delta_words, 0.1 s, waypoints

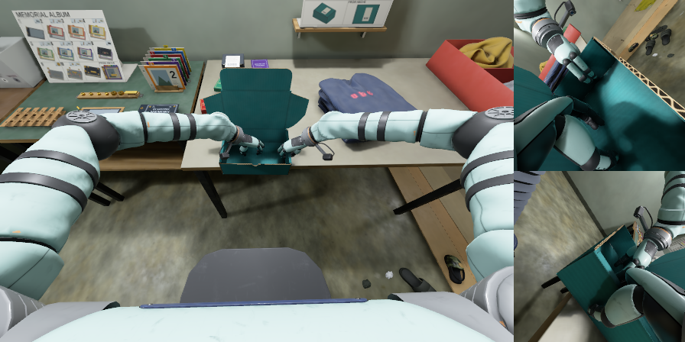R 121 534 392, 0 98 18, -100 0 1, 5, tips 13 36 103, 18 53 104, 4 53 104. L -21 545 415, -2 99 14, -98 1 -20, 41, tips 12 -13 104, 17 -65 105, 3 -69 105. Base. Head -1 52. Camera 1360, 0 85 52, 100 0 0

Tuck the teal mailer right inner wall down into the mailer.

R down 11 away 1 tipaway 0 close 5t499506498i500501501m500496499 L left 2 down 10 near 1 tipleft 1 open 5t501503500i501496500m500500500 B500500500 E497500
